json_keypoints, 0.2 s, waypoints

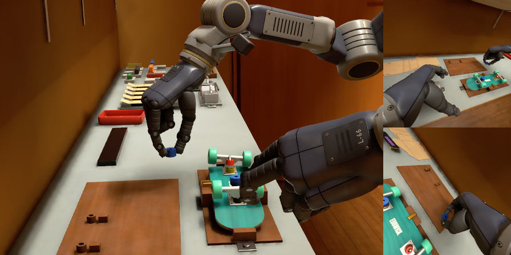R 595 -151 71, 0 0 -100, 84 54 0, 4, tips 15 34 124, 16 61 125, 7 45 63, -10 42 57, -22 41 51. L 411 154 121, 10 -70 -71, -99 -14 0, 92, tips 15 7 124, 24 -100 125, 7 -100 126, -10 -40 66, -22 -39 59. Base. Camera 466 702 331, 11 -96 -26, -99 -10 -3
{"right": {"points": [594.9, -150.5, 190.6, 585.2, -157.5, 70.6, 605.7, -144.3, 70.6], "thumb": [15.3, 33.8, 123.9], "index": [15.7, 61.4, 125.1], "middle": [6.5, 44.9, 63.0], "ring": [-10.1, 41.7, 56.6], "little": [-21.7, 41.4, 51.4]}, "left": {"points": [399.3, 238.1, 205.4, 355.7, 146.2, 120.5, 466.7, 161.8, 120.5], "thumb": [14.8, 6.9, 124.2], "index": [24.1, -100.5, 125.3], "middle": [6.6, -100.0, 125.5], "ring": [-10.1, -40.1, 66.1], "little": [-21.7, -39.3, 59.1]}, "base": [0.0, 0.0, 0.000]}

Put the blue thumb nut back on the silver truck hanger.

{"right": {"points": [523.7, -160.5, 200.4, 515.1, -166.5, 80.5, 532.4, -155.2, 80.4], "thumb": [16.0, 43.4, 121.1], "index": [17.1, 51.5, 122.2], "middle": [6.5, 44.3, 63.6], "ring": [-9.5, 40.9, 57.5], "little": [-21.0, 40.2, 52.6]}, "left": {"points": [400.4, 237.8, 206.0, 355.3, 146.4, 121.2, 466.8, 161.5, 120.4], "thumb": [15.0, 7.2, 124.1], "index": [24.0, -100.8, 125.2], "ring": [-10.2, -40.0, 66.1], "little": [-21.5, -39.3, 59.2]}, "base": [0.0, -0.4, 0.000]}
